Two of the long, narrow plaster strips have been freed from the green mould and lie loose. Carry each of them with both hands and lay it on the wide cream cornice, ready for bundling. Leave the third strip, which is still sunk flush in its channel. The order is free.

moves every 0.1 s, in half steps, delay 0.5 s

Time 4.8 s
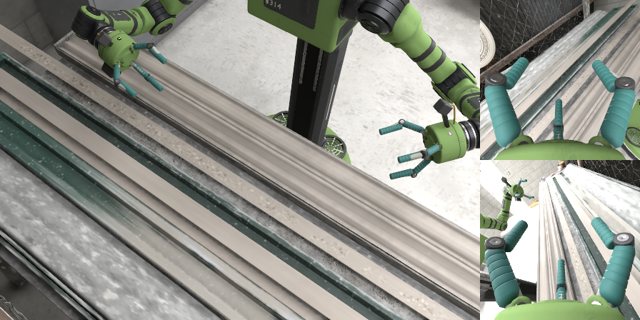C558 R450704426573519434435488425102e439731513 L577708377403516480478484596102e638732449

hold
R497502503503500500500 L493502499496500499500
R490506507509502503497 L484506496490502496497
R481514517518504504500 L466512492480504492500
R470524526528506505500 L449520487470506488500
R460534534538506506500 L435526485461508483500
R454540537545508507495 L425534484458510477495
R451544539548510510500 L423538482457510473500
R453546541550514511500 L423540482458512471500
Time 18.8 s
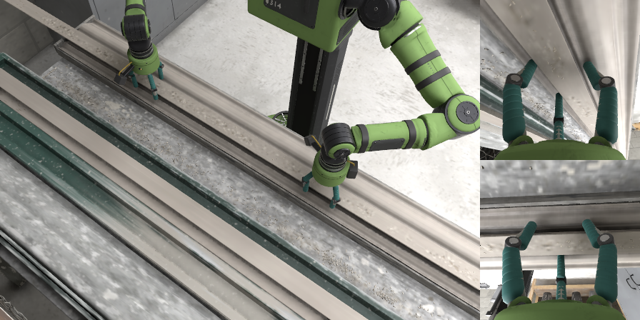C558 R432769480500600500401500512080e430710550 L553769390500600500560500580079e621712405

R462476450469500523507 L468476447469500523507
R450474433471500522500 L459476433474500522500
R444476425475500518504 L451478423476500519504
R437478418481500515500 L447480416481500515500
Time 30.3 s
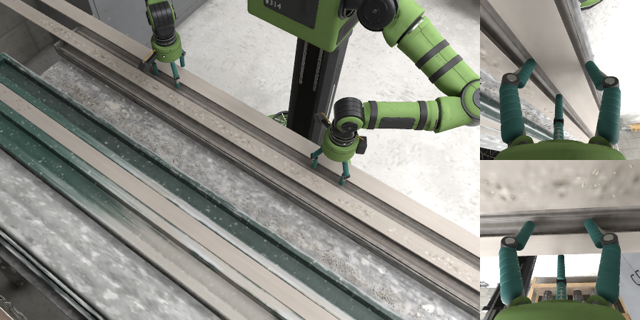C558 R447768491500600500401500512085e430702558 L560768406500600500560500580084e630704408

R451446464481500526517 L477446443469500512515
R431438451475500535500 L468436420461500515500
R416434440471500539500 L462432403455500518500
R403436430470500540500 L458436388452500518500
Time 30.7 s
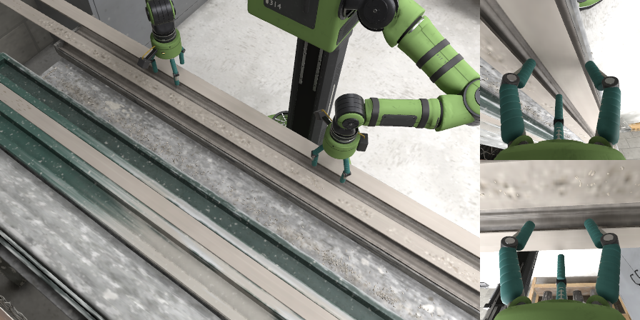C558 R446763490498600499401498512085e429700558 L560763405499600498560502580087e630702408

R393440423470500540500 L452440377452500518500
R393448423471500539500 L452450377455500518500
R398456428474500536500 L455458382459500517500
R418468441481500529500 L464470405466500512500
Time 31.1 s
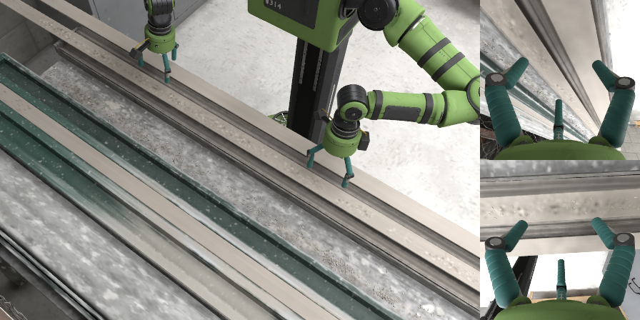C558 R437754484482598487402484513102e429697559 L556754395492598480559521578102e630700407

R439478456485500522500 L473478430476500508500
R465490475 L483488459
hold
L497498494496500502500
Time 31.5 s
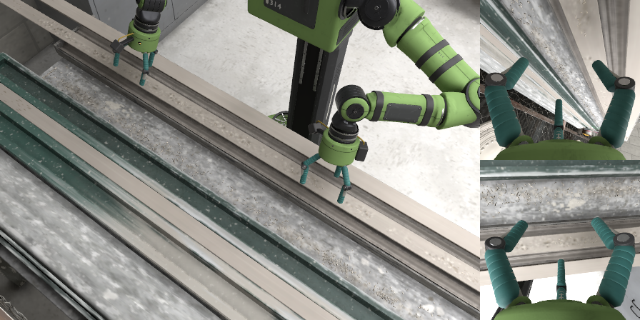C558 R421746472463589473407466517102e428699556 L548746376483589457556544570102e628701406

R499500499
hold
hold
hold
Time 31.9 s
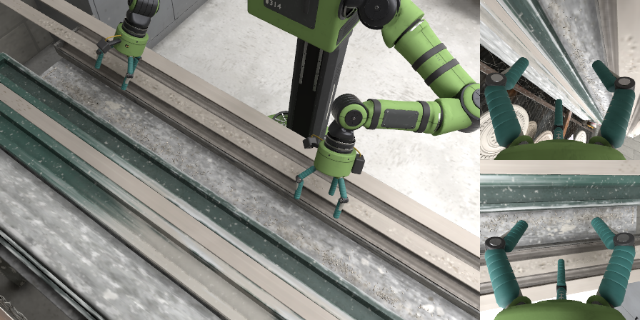C558 R413743466455583467411459519102e428700554 L545743367481583448554553565102e625703404

hold
L500500497
R499500499
hold
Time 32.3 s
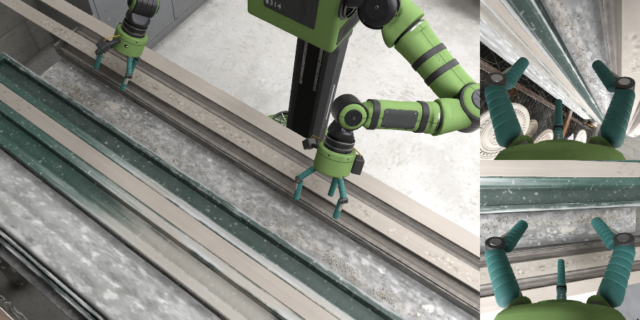C558 R413743466455583467411459519102e428701554 L545743367480583447554554564102e626703405

hold
hold
L500500500
hold
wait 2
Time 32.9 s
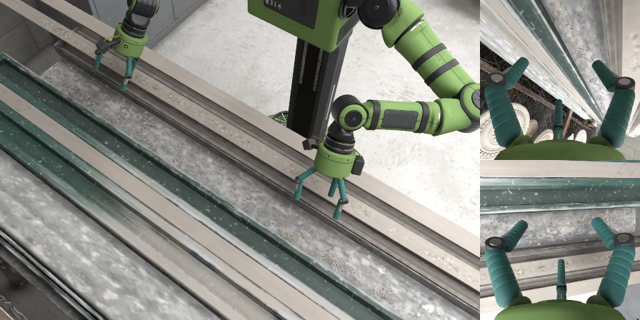C558 R413743466455583467411459519102e428701554 L545743367480583447554554565102e625703405

hold
hold
hold
hold
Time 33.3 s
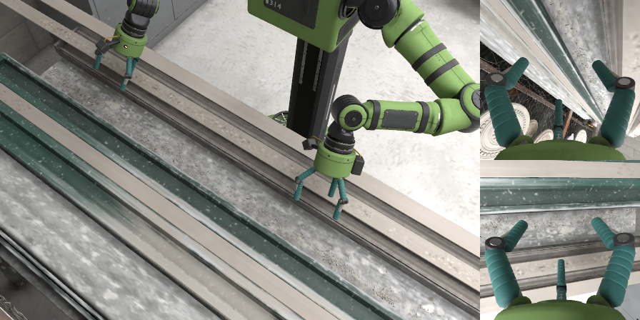C558 R413743466455583467411459519102e428701554 L545743367480583447554554565102e625703405

hold
hold
hold
hold
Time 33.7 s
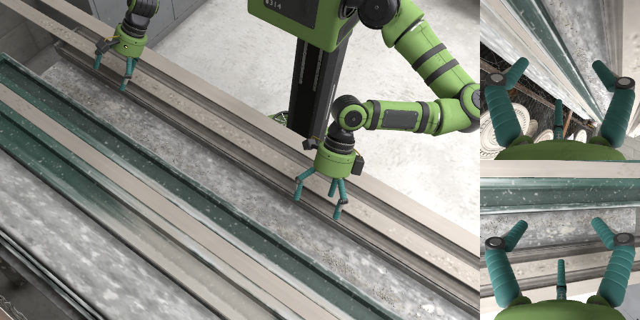C558 R413743466455583467411459519102e428701554 L545743367480583447554554565102e625703405

done
